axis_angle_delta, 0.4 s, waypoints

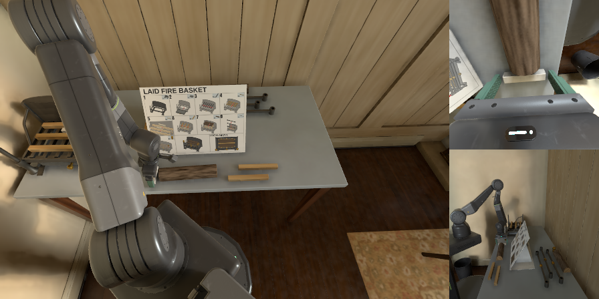R 360 -187 19, 13 12 -99, -64 76 1, 98. Base. Camera -124 -57 809, 34 -43 -83, -78 -62 0

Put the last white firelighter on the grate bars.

position: 0.0 0.0 0.0; rotation: -0.77 -0.61 -0.18 0.2; gripper: 9.2
